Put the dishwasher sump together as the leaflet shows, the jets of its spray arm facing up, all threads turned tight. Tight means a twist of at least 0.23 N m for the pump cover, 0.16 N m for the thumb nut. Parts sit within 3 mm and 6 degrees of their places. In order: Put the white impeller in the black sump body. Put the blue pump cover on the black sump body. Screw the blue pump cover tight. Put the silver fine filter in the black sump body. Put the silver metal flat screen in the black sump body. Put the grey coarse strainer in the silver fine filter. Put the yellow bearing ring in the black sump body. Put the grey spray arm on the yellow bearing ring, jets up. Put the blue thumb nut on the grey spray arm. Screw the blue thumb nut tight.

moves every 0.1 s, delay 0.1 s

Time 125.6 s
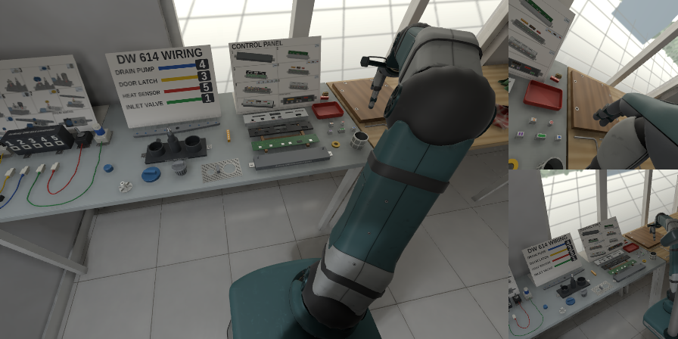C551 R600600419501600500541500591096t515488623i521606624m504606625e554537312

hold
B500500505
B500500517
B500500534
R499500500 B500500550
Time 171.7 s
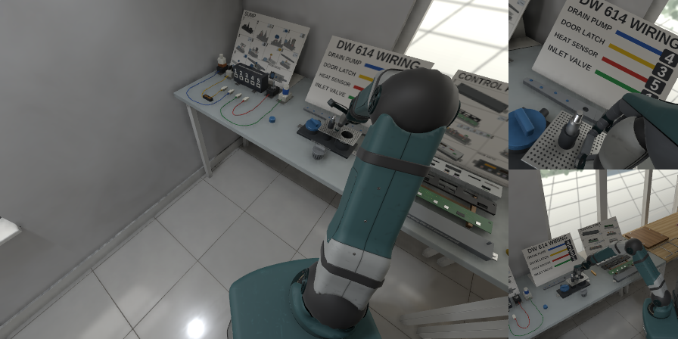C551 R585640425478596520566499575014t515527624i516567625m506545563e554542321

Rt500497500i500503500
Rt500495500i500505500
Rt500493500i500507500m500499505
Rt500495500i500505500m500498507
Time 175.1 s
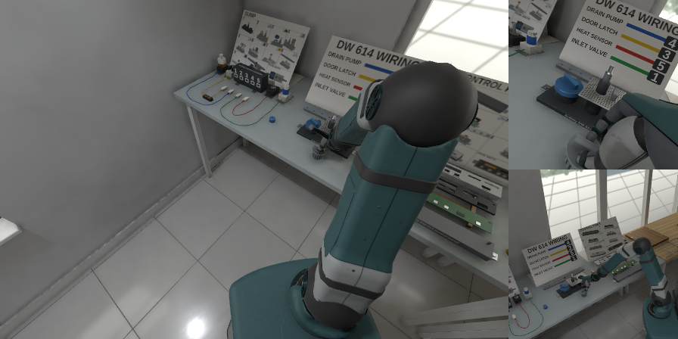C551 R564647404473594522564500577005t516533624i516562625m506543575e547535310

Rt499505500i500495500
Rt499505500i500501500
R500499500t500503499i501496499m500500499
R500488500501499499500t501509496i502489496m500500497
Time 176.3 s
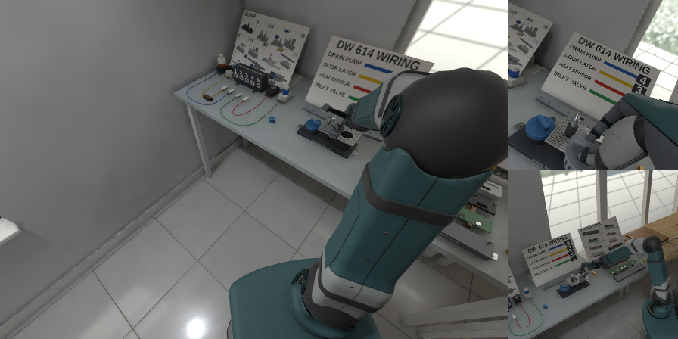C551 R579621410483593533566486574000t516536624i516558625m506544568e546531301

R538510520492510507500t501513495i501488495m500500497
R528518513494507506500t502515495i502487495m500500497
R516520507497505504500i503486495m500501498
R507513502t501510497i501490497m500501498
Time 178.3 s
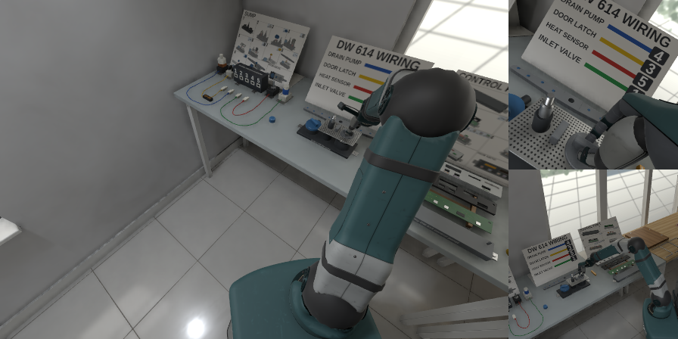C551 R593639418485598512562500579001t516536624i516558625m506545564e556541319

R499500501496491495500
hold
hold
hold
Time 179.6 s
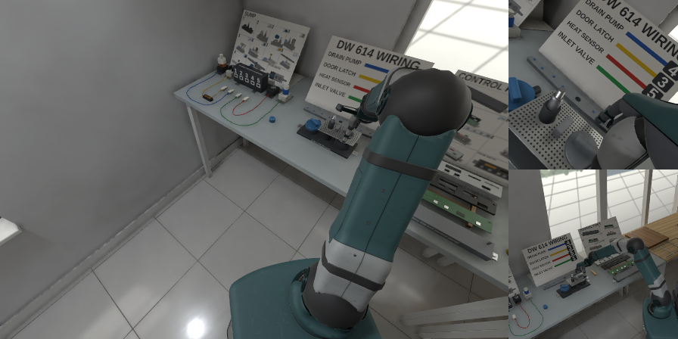C551 R593639418490599506553500585070t516489623i515605624m506543574e556541319

Ri500501500
hold
hold
Rt500510502i500494502
Rt500516501i500488502
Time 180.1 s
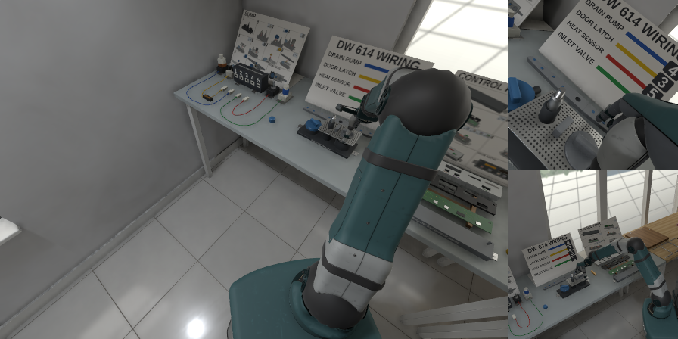C551 R593639418490599506553500585069t516490624i515605624m506543574e556541319

Rt500514499i500489501
Rt500510495i500489497
Rt500509489i500490491
Rt500510485i500488484
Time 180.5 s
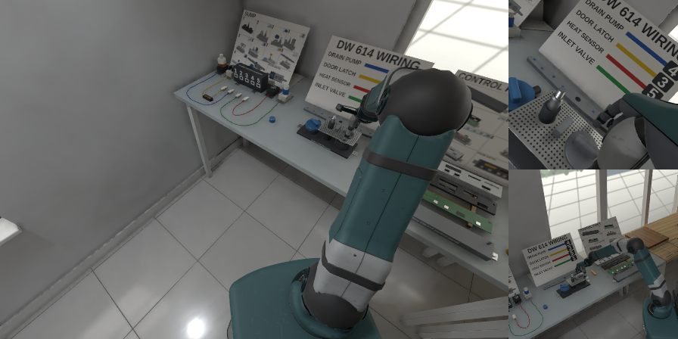C551 R593639418490599506553500585046t516506622i515590624m506543574e556541319

Rt500507497i500496499
Rt499500500i500499496
Rt499500498i500500499
Rt500504495i501495496m500500499
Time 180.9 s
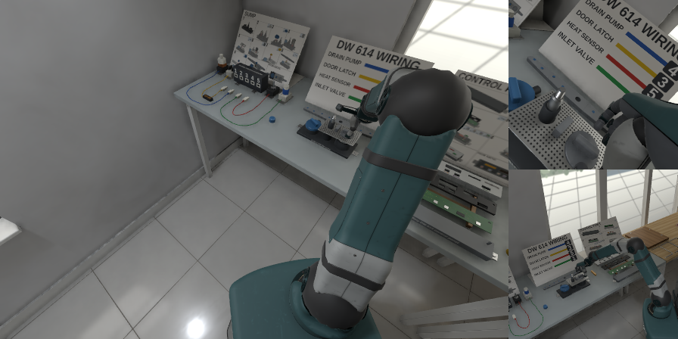C551 R593639418490599506553500585035t516513615i515582616m506543574e556541319

Rt500500496i500498495m500500501
Rt500499501i500499499m500501500
Rt500502501i500497499m500500498
Rt500499501i500501500m500500499
Rt500503499i500497498
Rt500505499i500495498m500500497
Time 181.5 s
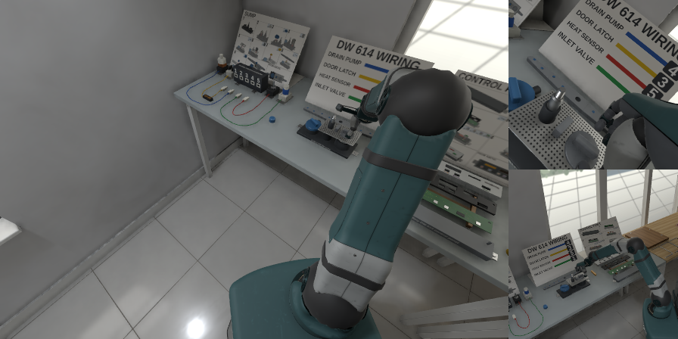C551 R593639418490599506553500585031t515515611i516578611m506544573e556541319

Rt501502495i501498496m500500501
Rm500500502
Rt500499497i500500499
Rt500498500i500498500
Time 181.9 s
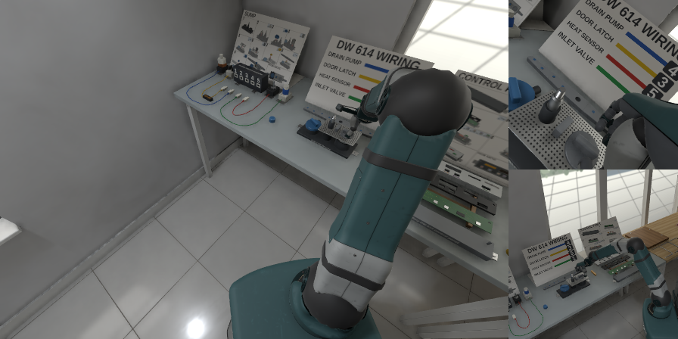C551 R593639418490599506553500585027t516517607i516575608m506544574e556541319

Rt500502500i500496499m500500499
Ri500499500m500499500
Ri500501500m500500501
Rm500500501
hold
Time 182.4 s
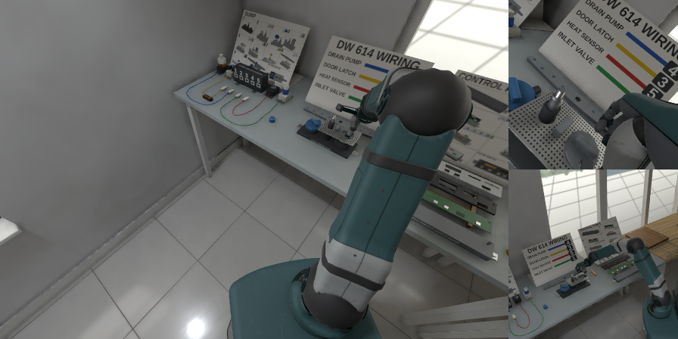C551 R593639418490599506553500585024t516520607i516574607m506543575e556541319

R500501500t501504499i501495500
R500505500
R500509500501501501500
R500511499501502501500t500503500i500495500
R500511499i500495500
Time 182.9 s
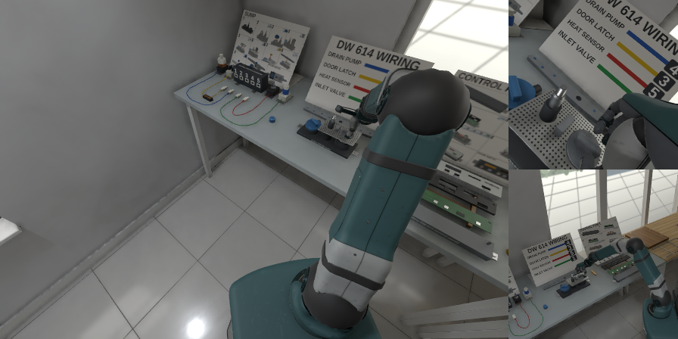C551 R593641418490599507554500584018t517523606i517569607m506543575e556542320

Rt500503500i500495500
R500503500500501501500t501503500i501495500
R499500500503506504500t501503500i501495500
R500500499505511507500t501503500i501495500
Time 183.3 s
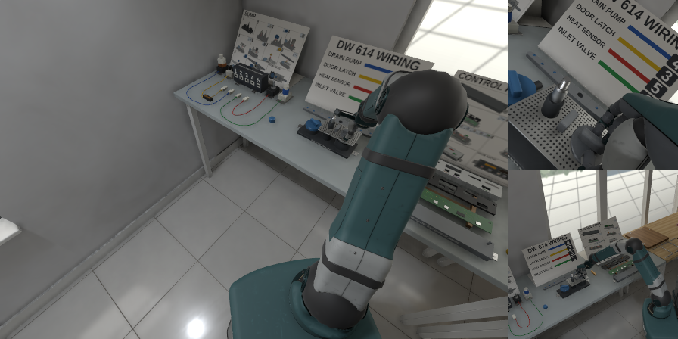C551 R593643418488599507556500583011t517527606i518563608m506543575e557542321

R500500499504509505500t500503500i500495500
Rt500499500i499506500
Ri499508500
R500500500500500500500
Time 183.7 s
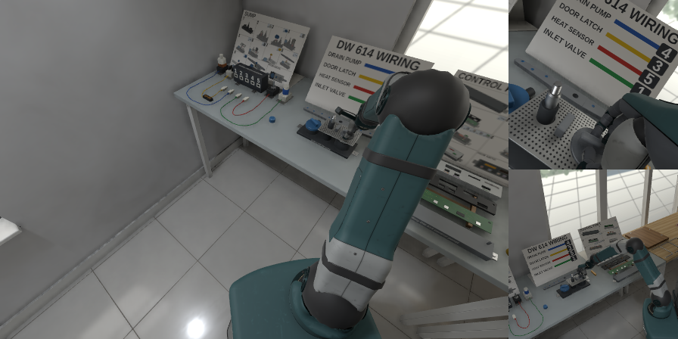C551 R592643418484598513564500577011t518528606i518564608m506543574e556542320

hold
Rt499494500i499505499
R499495500t499492500i499507499
R499490500t499493500i499506500
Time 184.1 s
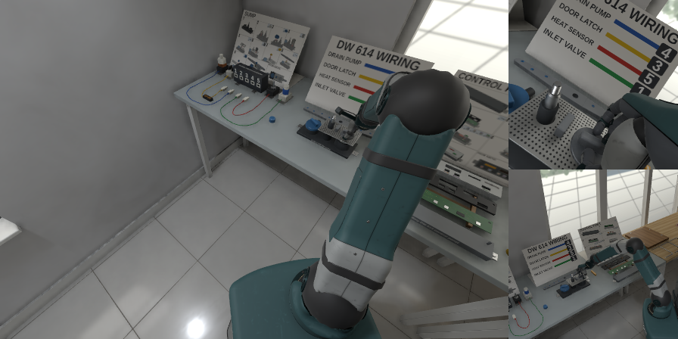C551 R592643418484598513564500577019t517523606i517571607m506543574e556542320

R500491500
hold
hold
hold
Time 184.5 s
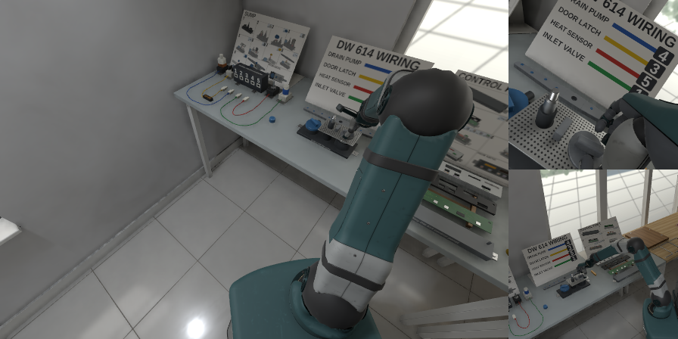C551 R592640418484598513564500577024t517520606i516574608m506543575e556541319

R500502500498496498500t500504500i500495500
R500505500497493496500
R500507500496491494500i500495500
R500507500496491494500t500503500i500496500
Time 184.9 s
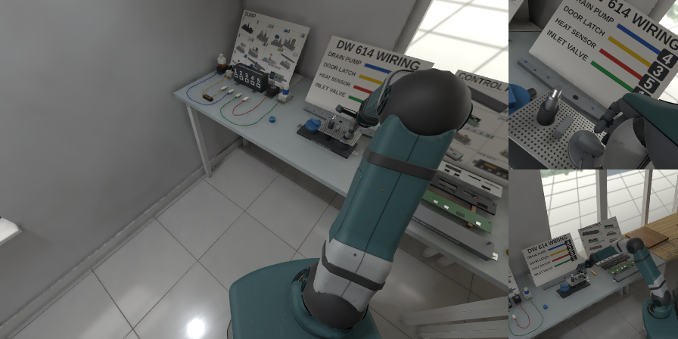C551 R592642418487599510559500581019t517523606i517570608m506543575e556542320

hold
R500502500499498499500t500502500i500498500
Rt500499500
Rt500501500i500497499m500500499
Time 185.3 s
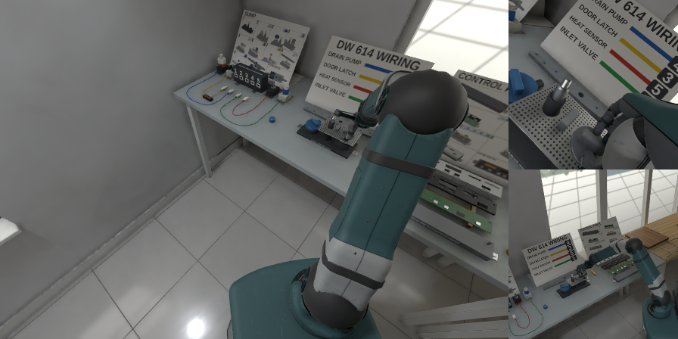C551 R593643418490599506553500585015t517526606i517567608m506543575e556542321

Rt501503500i501495500m500500499
Rt501504500m500501500
Rt501504500i501495500m500500501
Rt500504500i500495500
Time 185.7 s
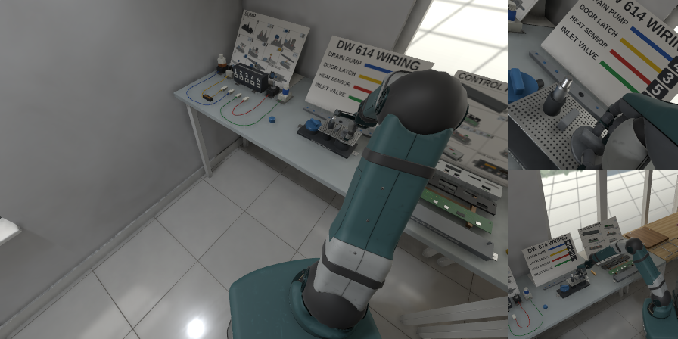C551 R593643418490599506553500585010t517528606i518562608m506544574e556542321

Rt500503500i500495500
Rt500503500i500495500
Rt500503500i500495500
Rt500504500i500500499
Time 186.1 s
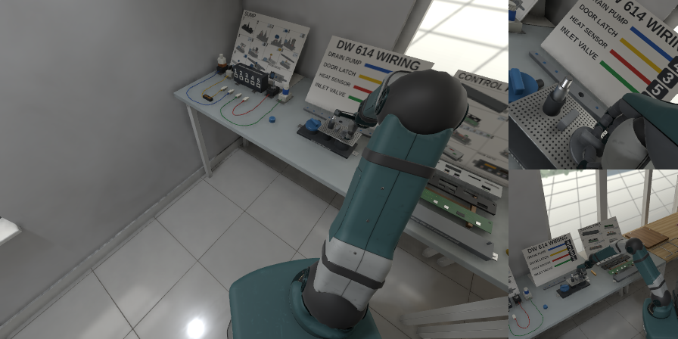C551 R593643418490599506553500585003t517532607i518557608m506543575e557542321

Rt500501499i500498498m500500499
Rt501503498i501495497m500500497
Rt501505496i501492496
Rm500500497
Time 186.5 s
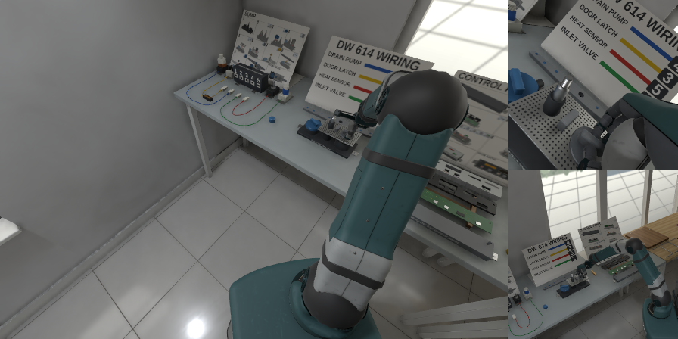C551 R593643418490599506553500585002t518533606i519556608m506543573e556542321

Rt500506497i501492497m500500497
R500500500501502501500m500500497
R499500501503506503500m500500497
R499501501504508505500
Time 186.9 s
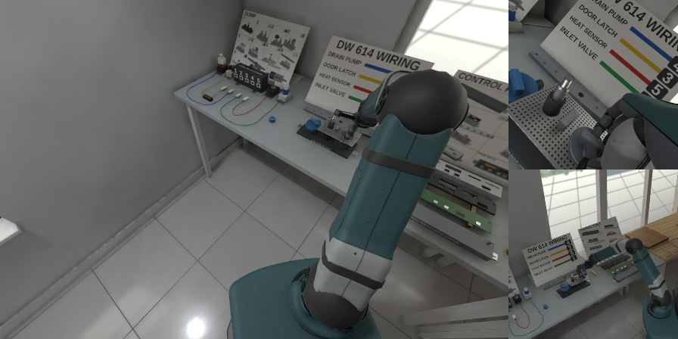C551 R593643418489599507554500584002t518533607i518556608m506544569e556542321

R500501500504509506500i502492495m500500497
R500501500503508505500
Rm500500497
hold
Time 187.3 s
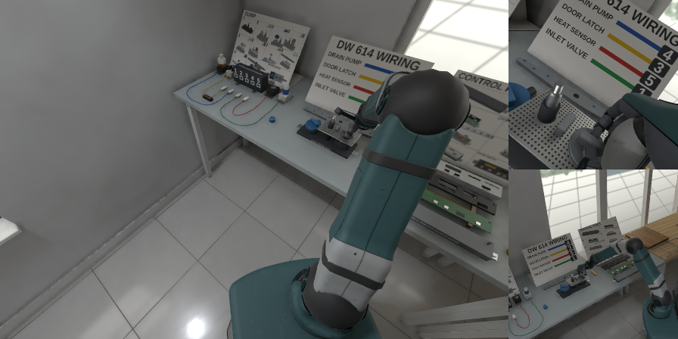C551 R592643418483598514564500577001t518534606i519556608m507544566e556542320

Ri501492496m500501498
hold
hold
R501500501
hold
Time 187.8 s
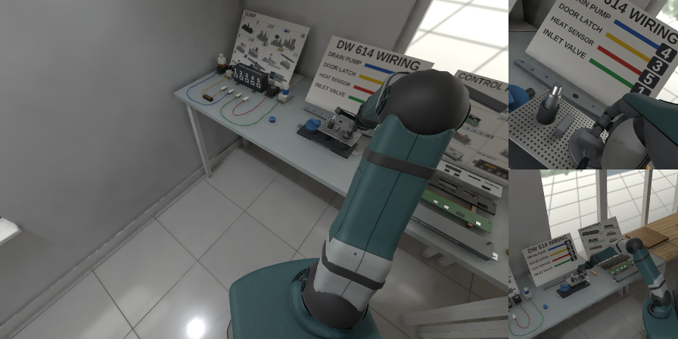C551 R592643418484598514564500577002t518534606i519556608m507545564e557542320

R501501501
Rt500503499i500496498
Rt500500499i500499500
Rt500498500i500502500
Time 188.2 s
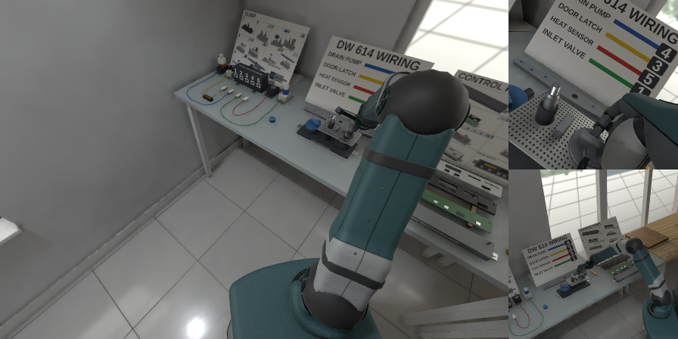C551 R593643418484598514564500577002t518533607i519556609m507545564e557542321

Rt500495501i500504500
Rt499492500i499510499m500499503
Rm500499506
Rt500498499i499505499m500500506
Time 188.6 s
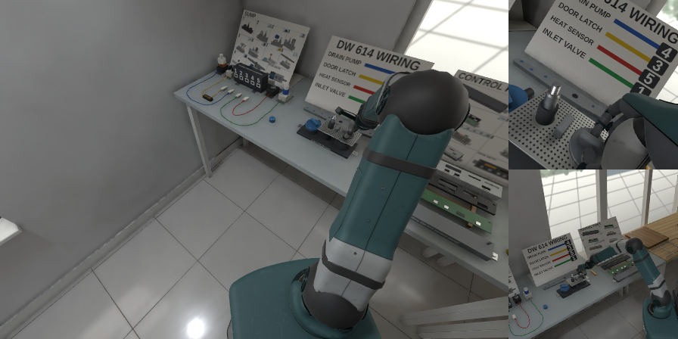C551 R593643418483598514564500577014t517525606i518566608m507543568e557542321

Rt500502500i499501500m500500506
Rm500500505
hold
hold
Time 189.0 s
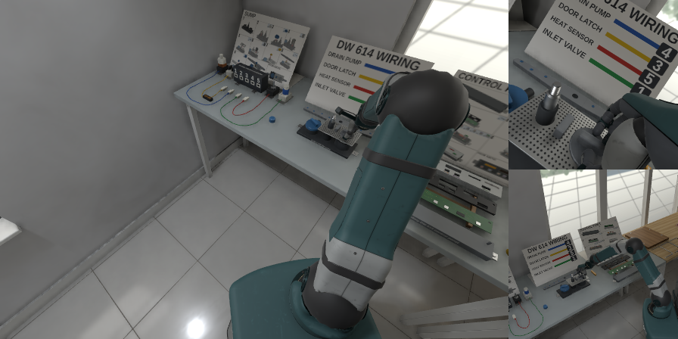C551 R593643418484598514564500577012t517528607i517566608m507543573e557542321

hold
R505486494502501499500t500494500i499506500m499500501
R511474487504503498500t499490500i499510500m499500502
R522477474509505495500m500500501
R531491465512506492500
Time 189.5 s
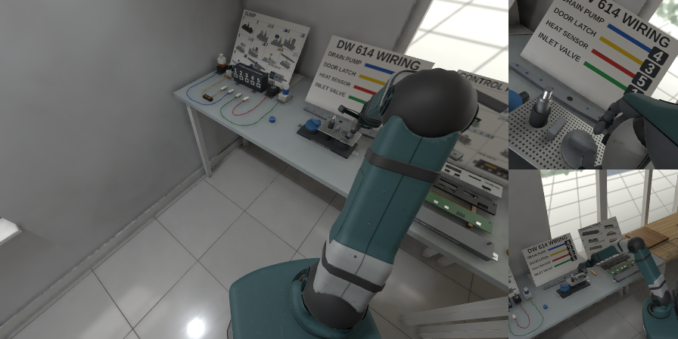C551 R596637415486597518566495575022t517521607i517573608m506543575e556538314

R535499460514507489500
R536500459513508489500
R537500457510510492500
R539501456506511495500
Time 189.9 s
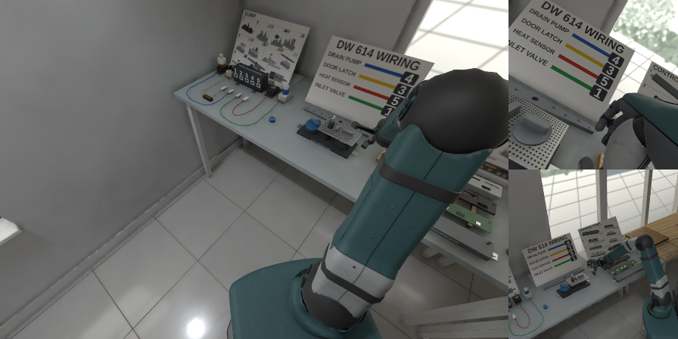C551 R610636400503593537571472565027t516518607i516576608m506543575e557534305

R540500456504512498500
R540500456502513500500
R540500456502514501500
R540500455501514501500
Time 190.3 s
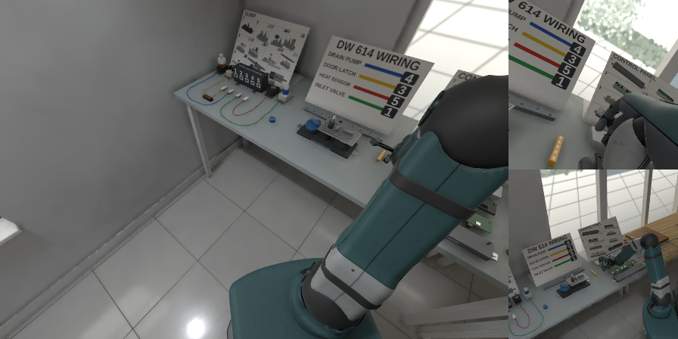C551 R628635380512590541582467548027t516518607i516576608m506543575e559533299

R540501455501514501500
R540501455501514501500
R540501455502514501500
R540500455502514500500
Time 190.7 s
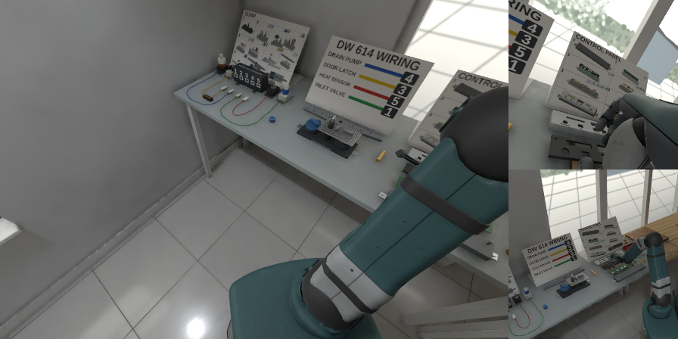C551 R642636365518590541589468532027t516518607i516576608m506543575e562533295

R540500455501513500500
R540500455501513500500
R540500455502513500500
R539500454502513500500
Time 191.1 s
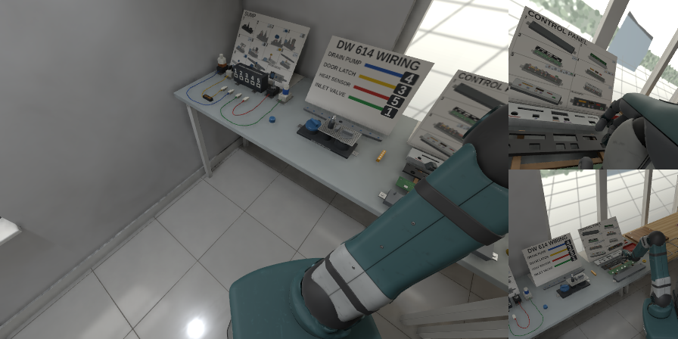C551 R658635347525589539593467514027t516518607i516576608m506543575e567534291

R539500454502513500500
R539501454501512501500
R539503455502512503500
R538507456502513506500
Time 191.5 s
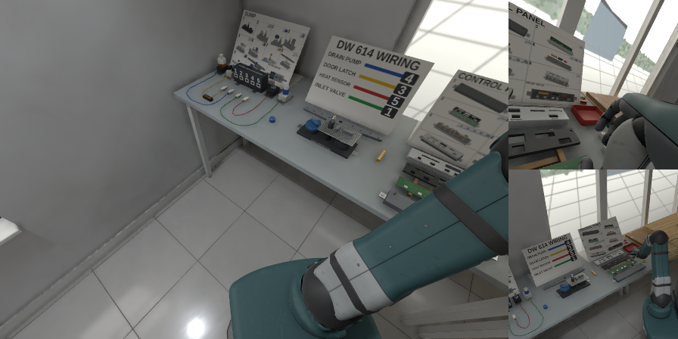C551 R674636329531588536595468497027t516518607i516576608m506543575e574536288

R534513460503513509500
R530519465504513512500
R525526470505512514500
R521531475505512514500
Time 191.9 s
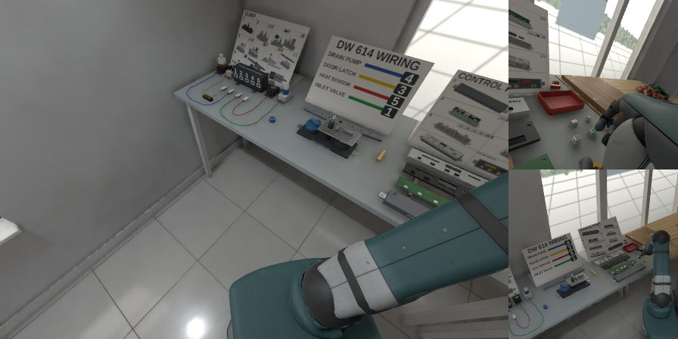C551 R687642314524590536596483478027t516518607i516576608m506543575e584542285

R514534482505510512500
R508532488504507508500
R503520494502504504500
hold
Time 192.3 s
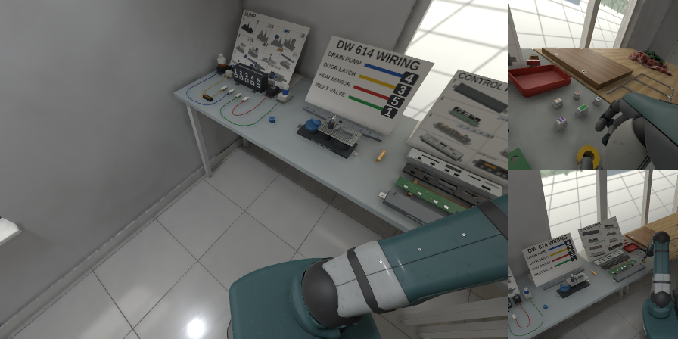C551 R691655308515591539594499465027t516518607i516576608m506543575e593548285

R500500499
hold
R500501499
R500507499
R500514500t501505500i501495500
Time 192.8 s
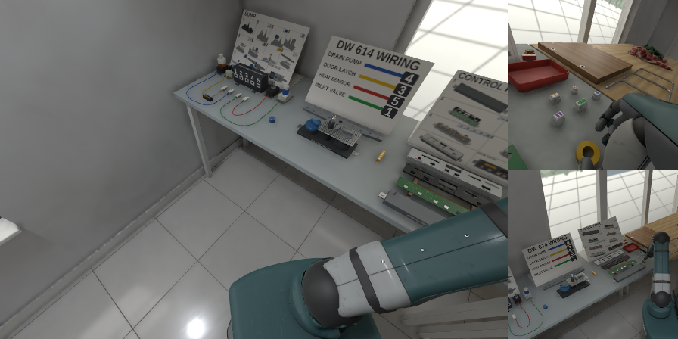C551 R691656308515591540594500465027t516518607i516576608m506543575e593549285

R501516500
R501512500i500495500
R500507500i500495500
Ri500495500
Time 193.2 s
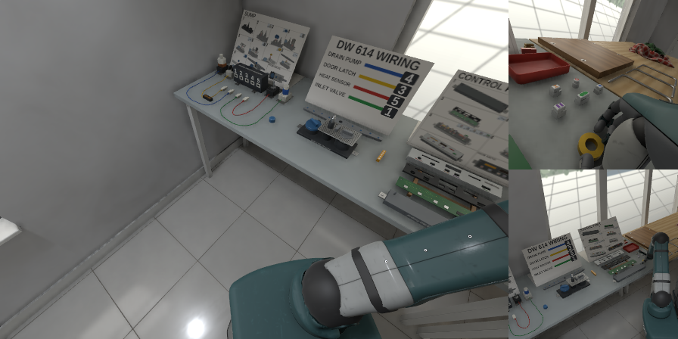C551 R692662308515591540594500465020t517522606i517571608m506543575e596551285

Rt500501500i501495500
Rt500502500i500497500
Rt499501500i500499499m500500499
Rt499503499i500498498m500500497
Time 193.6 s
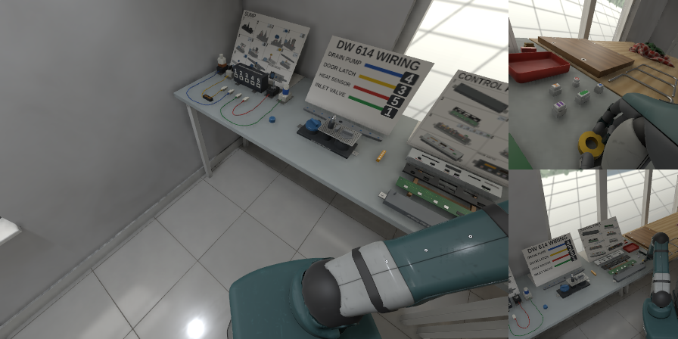C551 R692662308515591540594500465017t517523606i517567608m506543575e596551285

R500500500
R500492500t500503499i501496499m500500497
R499481500500499499500m500500497
R496466503499497496500t500501500m500500497
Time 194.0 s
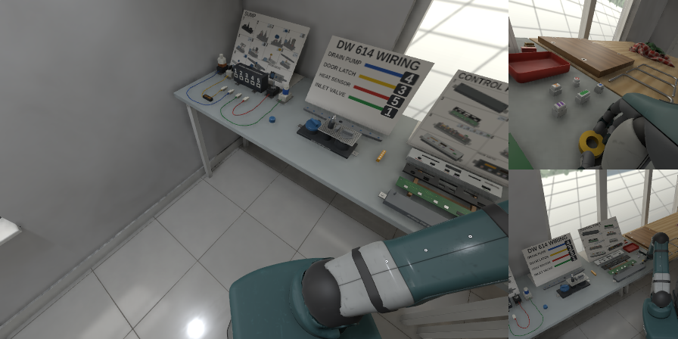C551 R691660308515591540594500465016t517525606i517567607m506543571e594549285

R492455507497495493500i500497499m500500497
R486449514497492490500
R481450521497491489500
R475456528497490490500
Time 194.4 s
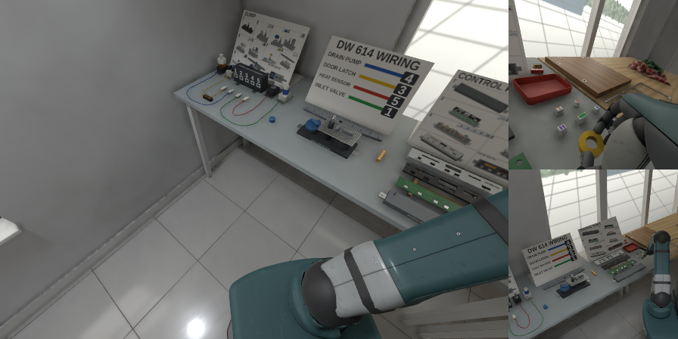C551 R688641312522590538595488473016t517525607i517567608m506544568e581540285

R470462533498490493500
R466470538500490496500i501496499
R464477541500490499500
R463486543500490501500t500502499m500501499
